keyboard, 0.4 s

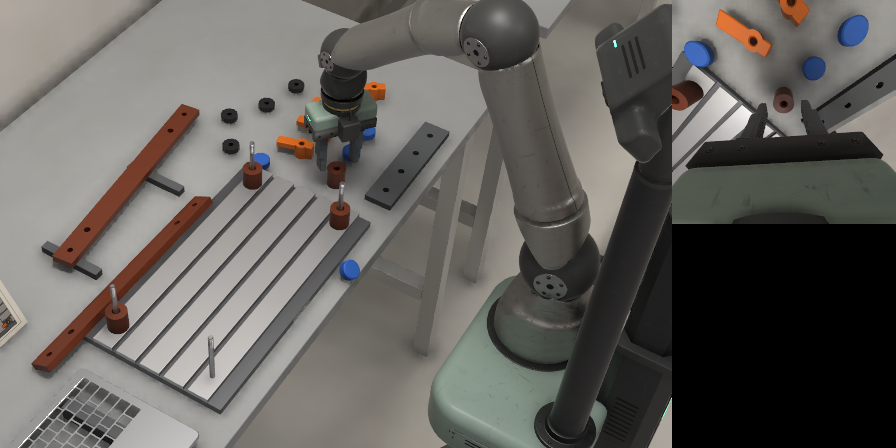R 69 1303 1380, 0 100 0, 92 0 39, 48. Base. Camera 1349, 4 73 68, 100 -5 0

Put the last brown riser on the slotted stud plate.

> f17
